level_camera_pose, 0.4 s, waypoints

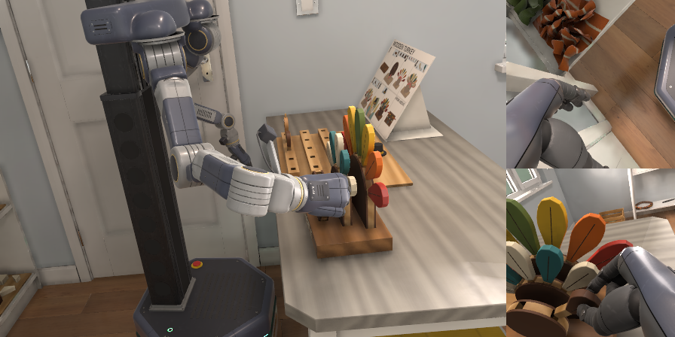R 107 404 781, 15 58 80, 99 -9 -13, 1, tips 15 35 124, 16 57 125, 7 45 63, -10 43 56, -22 42 51. L -154 748 1670, -42 91 6, -90 -42 12, 96, tips 15 12 123, 21 -106 124, 4 -106 125, -13 -107 122, -28 -104 102. Base. Camera 1310, -4 40 92, 99 11 0
R527601445515558580599491487001t500500500i500500500m500500500r500500500l500500500 L461687667458591506410458512096t500500500i500500500m500500500r500500500l500500500 B500500500

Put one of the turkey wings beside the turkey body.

R527601446515560579599492487000t502514495i503487495m500499501r500499500
